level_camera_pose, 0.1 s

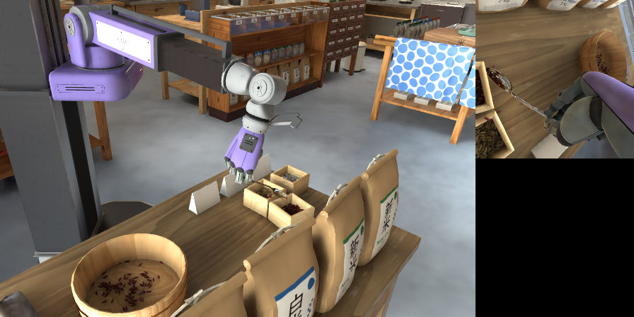R 34 481 800, -9 90 44, -34 38 -86, 0, tips 15 42 122, 24 53 121, 6 54 123, -8 29 64, -17 31 57. Camera 1300, 1 47 88, 100 -3 0
R509620450491590544466538414000t500500500i500500500m500500500r500500500l500500500

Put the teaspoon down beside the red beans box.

R504620444491586551480548415000t501516492i498492497m499492496r500500499l501500501
